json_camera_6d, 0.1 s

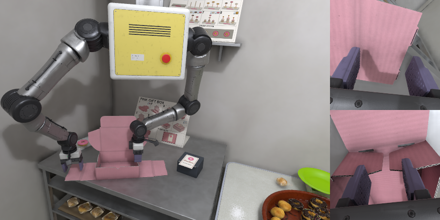R -151 258 1147, -6 93 36, 16 36 -92, 49. L -489 307 1108, 2 94 35, -99 7 -14, 70. Base. Camera 722, 5 -94 -34
{"right": {"position": [-0.151, 0.258, 1.147], "rotation": [0.985, 0.001, 0.173, 0.161, 0.363, -0.918], "gripper": 0.049}, "left": {"position": [-0.489, 0.307, 1.108], "rotation": [0.155, 0.344, -0.926, -0.988, 0.075, -0.137], "gripper": 0.070}, "base": [0.000, 0.000, 0.000]}

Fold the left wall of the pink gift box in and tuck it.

{"right": {"position": [-0.149, 0.264, 1.149], "rotation": [0.985, -0.006, 0.171, 0.161, 0.361, -0.919], "gripper": 0.050}, "left": {"position": [-0.485, 0.323, 1.115], "rotation": [0.155, 0.345, -0.926, -0.988, 0.074, -0.138], "gripper": 0.070}, "base": [0.000, 0.000, 0.000]}
